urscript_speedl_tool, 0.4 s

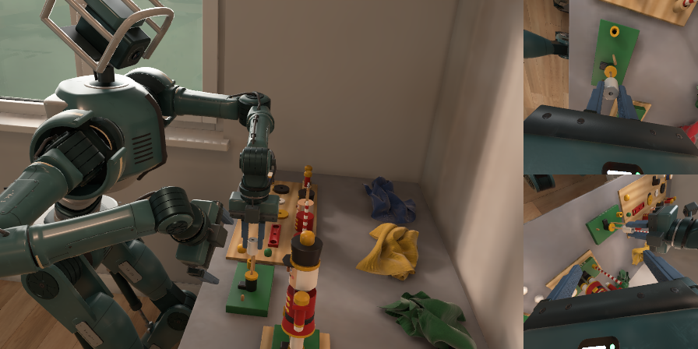R -55 523 789, 33 73 60, 18 -67 72, 110. L 10 614 962, 1 100 -1, 99 -1 -11, 24. Base. Camera 1501, 2 41 91, 100 -5 0

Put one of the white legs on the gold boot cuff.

speedl(in_tool([0.000, 0.000, 0.000, 0.00, 0.00, 0.00]), a=5) # right
rq_move(0) # right
speedl(in_tool([-0.002, 0.000, 0.019, 0.00, 0.00, 0.00]), a=5) # left
rq_move(216) # left
set_base([0.000, 0.000, 0.000])
